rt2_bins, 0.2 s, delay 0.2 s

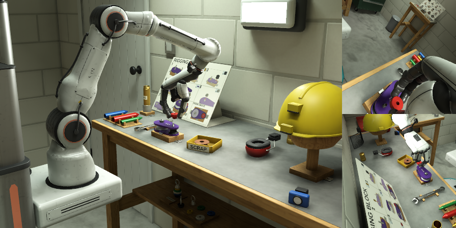R 546 31 109, 2 0 -100, -32 95 0, 21, tips 21 46 176, 34 88 178, 9 88 178, -14 61 80, -31 60 72. Base. Camera -511 -1127 533, 64 72 -26, 74 -67 -1

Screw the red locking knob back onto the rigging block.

0 128 128 128 128 128 128 244 128 126 128 128 128 128 128 129 128 128 128 128 128 128 128 128 128 128
